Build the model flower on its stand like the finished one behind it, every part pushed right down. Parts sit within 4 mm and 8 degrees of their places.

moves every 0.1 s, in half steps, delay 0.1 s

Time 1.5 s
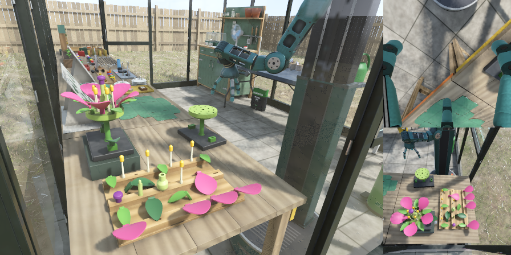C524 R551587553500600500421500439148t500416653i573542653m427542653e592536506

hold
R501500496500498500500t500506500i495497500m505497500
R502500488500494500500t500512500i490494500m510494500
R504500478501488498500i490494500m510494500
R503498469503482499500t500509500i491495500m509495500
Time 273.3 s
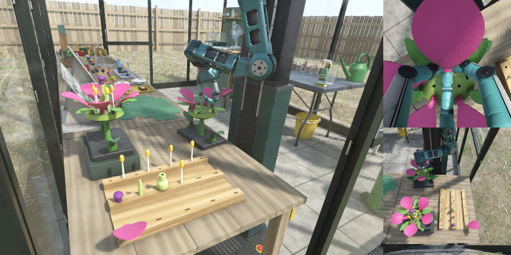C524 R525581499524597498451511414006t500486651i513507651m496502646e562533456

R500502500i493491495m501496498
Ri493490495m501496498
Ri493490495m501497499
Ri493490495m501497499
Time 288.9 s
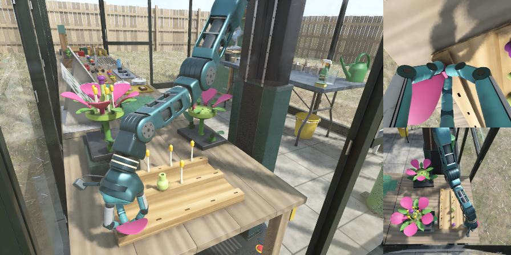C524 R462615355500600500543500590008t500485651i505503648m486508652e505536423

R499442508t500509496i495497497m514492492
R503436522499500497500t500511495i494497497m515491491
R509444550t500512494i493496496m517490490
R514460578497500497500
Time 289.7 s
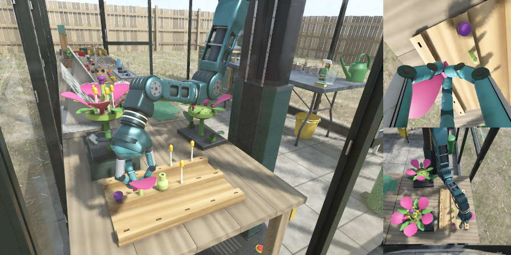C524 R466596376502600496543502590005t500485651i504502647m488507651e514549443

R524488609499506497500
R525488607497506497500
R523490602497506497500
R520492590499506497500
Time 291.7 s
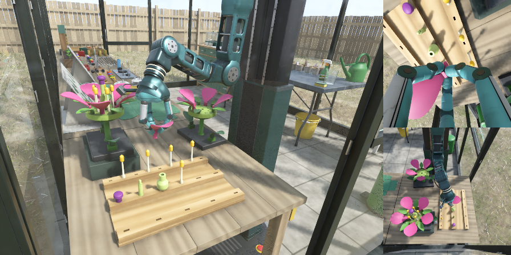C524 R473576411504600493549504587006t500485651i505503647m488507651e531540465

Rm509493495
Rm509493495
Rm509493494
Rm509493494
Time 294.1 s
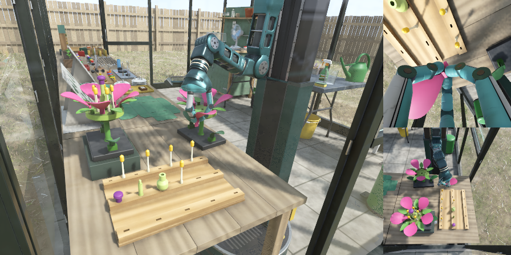C524 R505575432504600493549504587006t500485651i505503647m487507651e563538487

R502498507m509493495
R510496538498504499500m509493495
R518492573496506499500m509493495
R525490596494508498500m509493495
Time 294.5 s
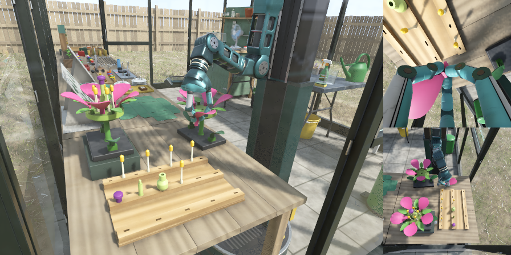C524 R505574433504600493549504587006t500485651i505503647m487507651e565538488

R526490605494510498500t500509496i497499499m510492494
R528490606497512497500t500510495i495498498m512491493
R528490604497512497500t500512494i493497496m514490491
R529492602497514497500i493496496m514490491
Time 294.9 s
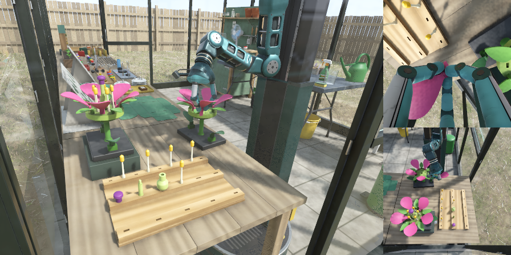C524 R511572456505599488556507583006t500485651i504503647m487507651e579538493

R525494601497514497500m514490491
R523496595497512497500i494497496m514490491
R517496587497510497500t500512493m514490491
R512498572497510497500m514490491
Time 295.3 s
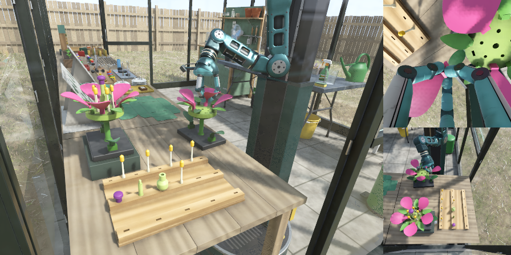C524 R516571477505599484564509576005t500486651i504502647m488507651e586536486

R506500555499508497500m514490491
R502500530m514490491
R500500511t500507497i499500500m508493495
Ri499500500m508493495
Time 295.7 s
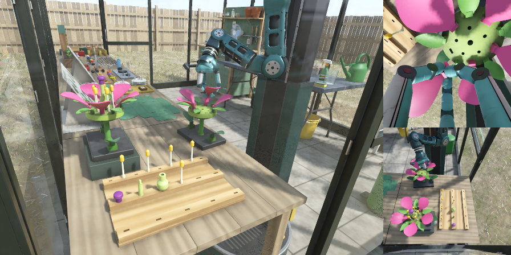C524 R518570489505598482568510573005t500486650i503502646m488507651e582537482

Rm508493495
R500502500i498499499m508493495
R497520501499498497500m508493495
R496538501499496496500m508493495
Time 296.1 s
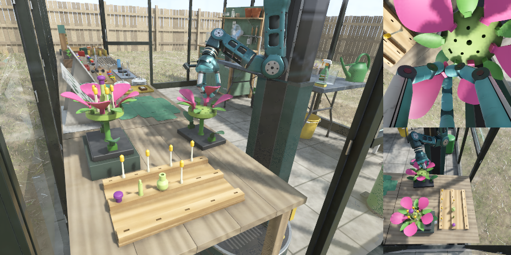C524 R518570489506598482568509573006t500485651i504502647m488507651e582537482

R496542501501494496500m508493495
R498538499501496498500m508493495
R498532499m508493495
R500524500m508493495
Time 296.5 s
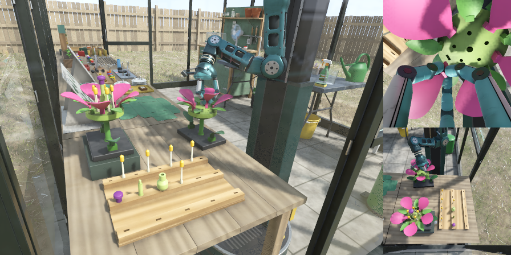C524 R517578489509598482566508575006t500485651i504502647m487507651e581537483

R500514500500500500500m508493495
Rm508492495
R500500500m508492495
Rm508492495
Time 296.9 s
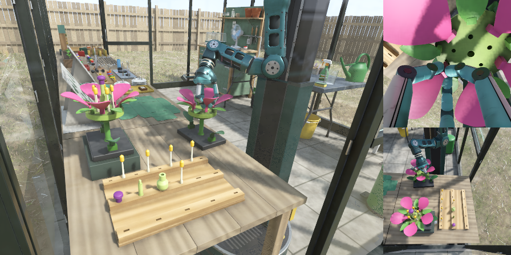C524 R517582489509598482566508575006t500485651i504502647m487507651e582537482

Rm508492495
R502504501m508492495
R501510503m508492495
R499512502m508492495
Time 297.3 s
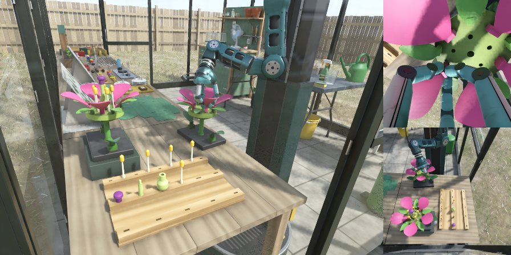C524 R518582489509598482566508575006t500485651i504502647m487507651e582537482

R500512500m508492495
R500508500m508492495
Rt499509495i496498497m510491494
Rt499511494i494497496m511490493
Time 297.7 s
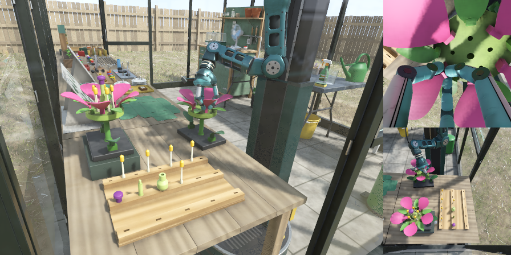C524 R518584489509598482566508575006t500485651i504502647m488507651e582537482

Rt499512494i492496495m513489492
Rt499514492i490495493m516487489
R500506500t499519489i485492489m522485484
R500510500i485492488m522484483
R500514500t499519489m522484484
R500514500t499519489i487493490m522484484
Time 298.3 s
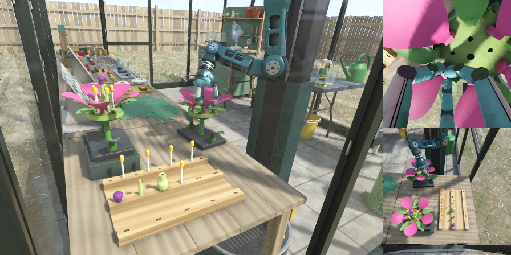C524 R517584489509598482566508575003t500487650i502501645m488507650e582537482

R500512500t499519489i489494492m522484484
Rt499519489i490495493m522484484
Rt499519489i490495493m522484484
Rt499519489i490495493m522484484
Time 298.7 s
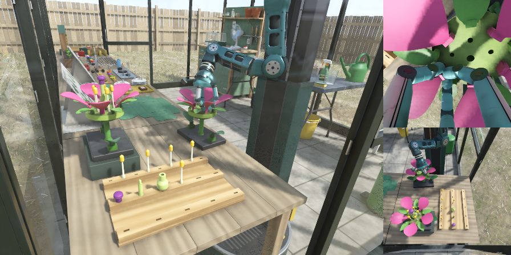C524 R517585489509598482566508575001t500487650i501500644m488507650e582537482

Rt499514492i492496495m517487489
R500504500t500505498i497499499m506495497
R498500499t500499500i501500500m499500500
Rt500499500i501501500
R498500499502500501500t500498500i502501500m499501500
R500488500509502503500t500498500i502501500m499501500
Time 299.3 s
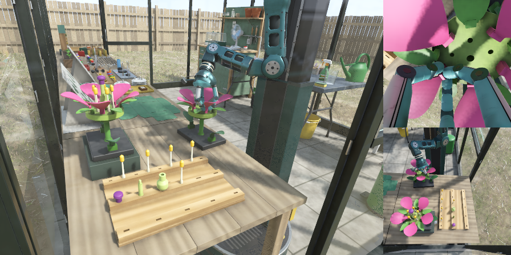C524 R517585489509598482566508575005t500485650i502501645m486508651e582537482

R499476502518504509500i502501500m499500499
R500470500522506510500
R501470498522506510500t500501500
R500482500514504507500t500501500i503502501
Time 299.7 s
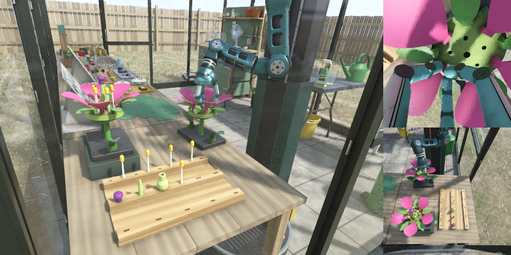C524 R517581490504600492567503574009t500483650i503502644m485509651e587536482

R499494502t500498501i509505505m498501501
Rt500496501i511507506m497502502
R500500500t500495502i511506506
Rt500500501i505503504m499500501
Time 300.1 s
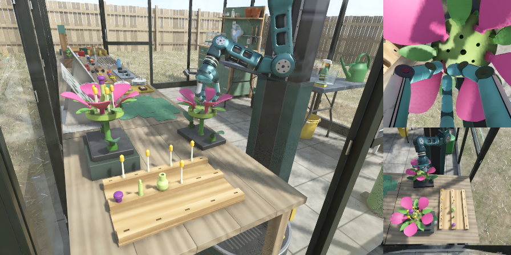C524 R517579490500600499569501573016t500482651i510506648m484509651e590535482

R499500497502500501500t500503501i500500503m503498501
R496502499t500504500i498499501
R497502497t500504500i496498500m504498500
R497502497t500505500i495497500m505497500
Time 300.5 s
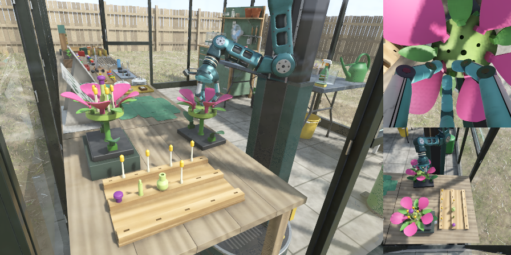C524 R517579490500600500569500573018t500483652i515508653m484509653e590535482

R499502496
R501502496t500504500i496498500m504498500
R501502496t500505500i495497500m505497500
R501504496i495497500m505497500
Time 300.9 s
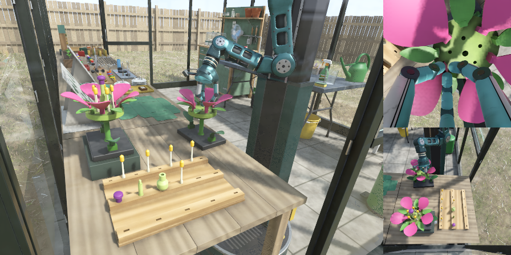C524 R516579489500600500569500573008t500488652i510506653m489506653e590535483

R503510499t500505500i495497500
R503516499t500505500m504498500
R503522499t500507496i489494493m508495495
R503528499t500520487i473485478m523487482
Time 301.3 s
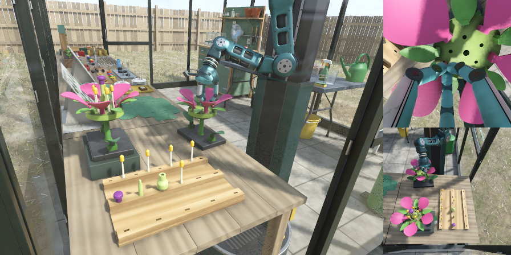C524 R517580489500600499569501573000t500491653i507504654m494504652e591535483

R505534498t500531475i462478460m534480465
R507536498t500533473i460477456m536479462
Rt500532474
Rt500531475m535480464
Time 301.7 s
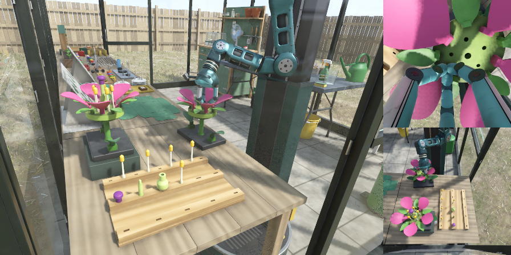C524 R516583488499600499569501573000t500494651i505503652m496502649e592534482

R507520498
hold
R506516500t500531476i462478458m535480465
R502500501t500520485i472484473m525486478
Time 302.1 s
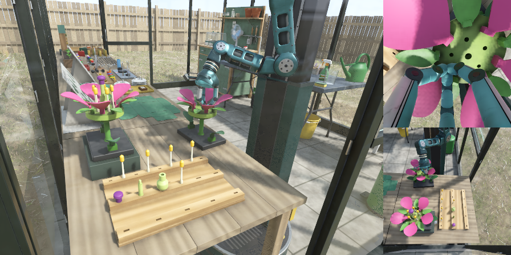C524 R517584488499600499569501573000t500494651i505503652m496502649e592534482

R499480504t500498497i496498493m501499497
R495466507t500481501i516509500m483510503
R495458509t500480502i518510501m481511503
R498454506m483510504
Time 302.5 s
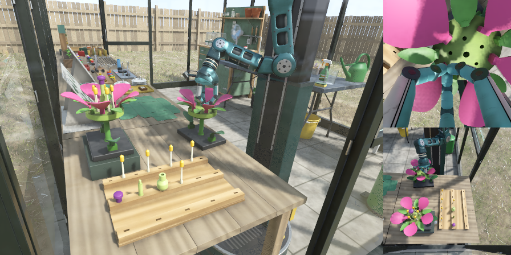C524 R516580489500600499569500573002t500489650i508504650m493504648e590535483

R499454502
R500470500
hold
hold
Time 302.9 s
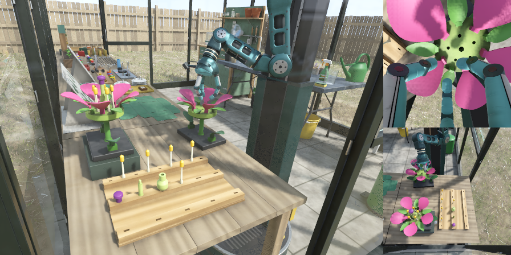C524 R516572490500600500569500573037t500473652i523513652m477513652e587536483

hold
R495492492
R490482481502498501500
R486476467502496501500
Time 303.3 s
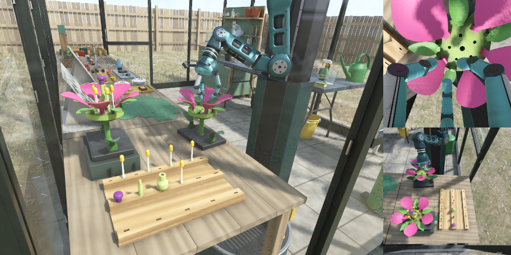C524 R515570489500600500568500573038t500473653i524514653m477513652e587536484

R482476455
R471478434498496499500
R463484414499494497500
R459498402497492497500
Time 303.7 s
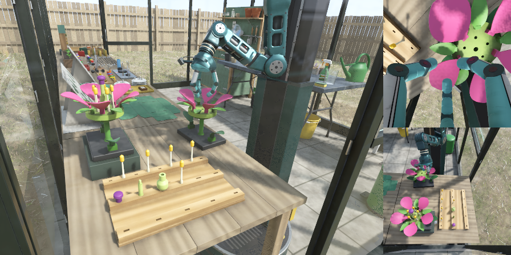C524 R511566477500600500566500575038t500473653i524514653m477513652e583537489

R458514400496492499500
R458528400498494499500
R460534400498494499500
R461538403497494501500
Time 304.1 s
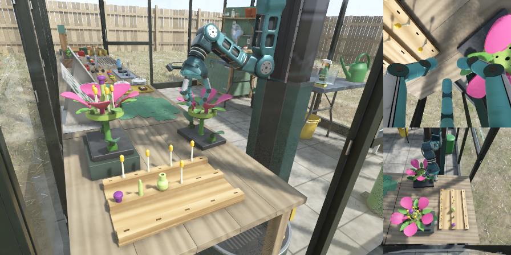C524 R502569456502600500562499578038t500473653i524514653m477513652e570538491

R461540403497494501500
R461542403497494501500
R461542403499494502500
R463542404
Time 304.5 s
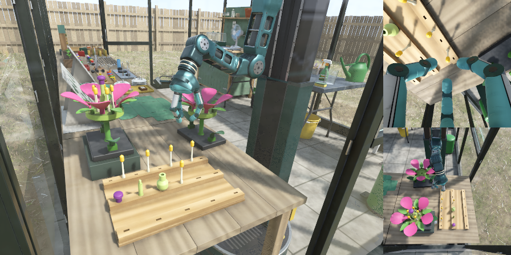C524 R494577435502600499559499581038t500473653i524514653m477513652e559538485

R463542404499496502500
R463542404499496502500
R462540405499496502500
R463538408499496502500
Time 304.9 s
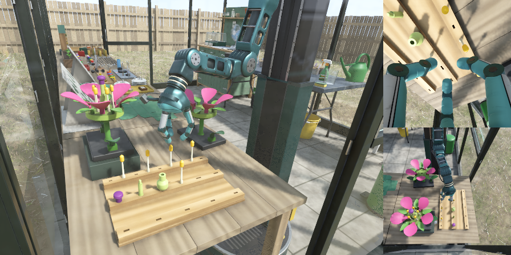C524 R487586414502600500556499583038t500473653i524514653m477513652e547534473

R467536414499496502500
R474530431
R480520455499498504500
R489510479
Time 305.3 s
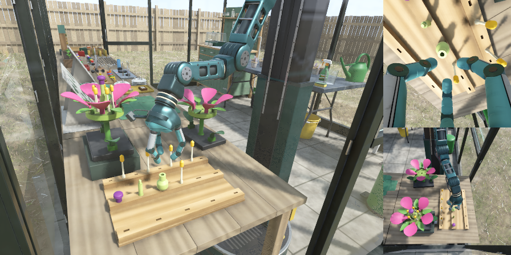C524 R481592397501600501554499584038t500473653i524514653m477513652e537527459

hold
R499502502
hold
hold
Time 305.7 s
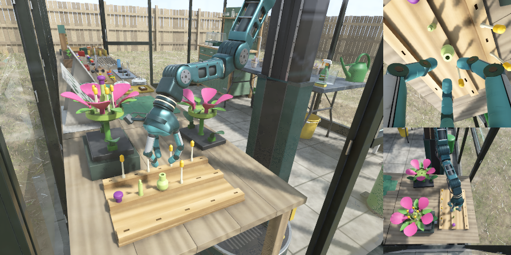C524 R480593396500600500554500584038t500473653i524514653m477513652e535525457

hold
hold
R499530502
R501558503
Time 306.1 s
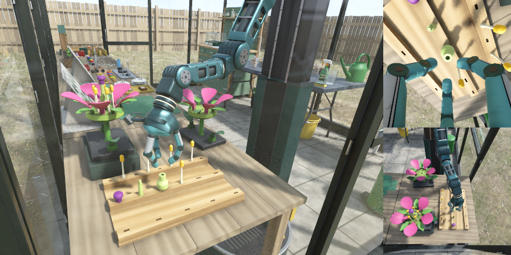C524 R480593395500600500554500584038t500473653i524514653m477513652e535525457

R502566501
R501558498
R501544498
R500530500
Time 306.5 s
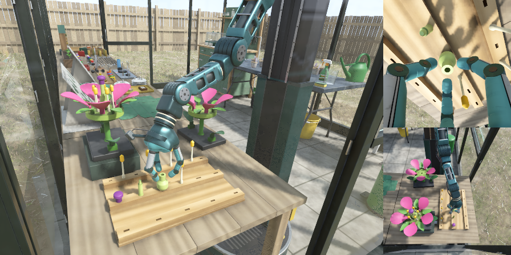C524 R480607396500600500554500584038t500473653i524514653m477513652e532522454

R500516500
hold
hold
hold
Rt500505500i496497500m504498500
